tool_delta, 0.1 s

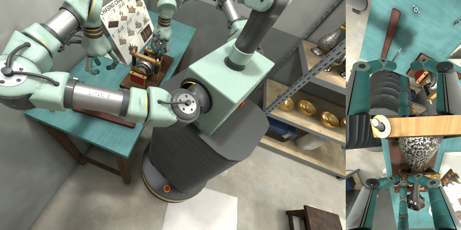R 36 567 772, 0 100 0, -62 0 78, 24, tips 0 -20 147, 18 10 147, -18 10 146. L -191 494 505, 0 100 0, -62 0 79, 32, tips 0 25 132, 21 -12 133, -21 -12 133. Base. Camera 1522, 15 83 54, 98 -18 0

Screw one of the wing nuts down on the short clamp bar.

R500500502500500500492t500505500i496498500m504498500 L500500500500500500501t500500500i500500500m500500500 B500500500
